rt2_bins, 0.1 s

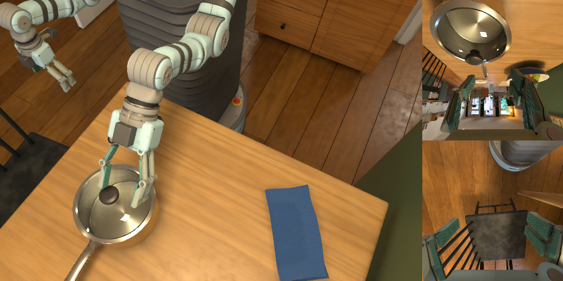R 454 -212 746, 0 0 -100, 0 100 0, 120. L 677 273 945, 73 8 -68, -8 100 3, 70. Camera 786 533 1535, -42 -24 -88, -49 87 -1

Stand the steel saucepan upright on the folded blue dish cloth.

0 128 128 128 128 128 128 0 129 119 129 128 125 125 107
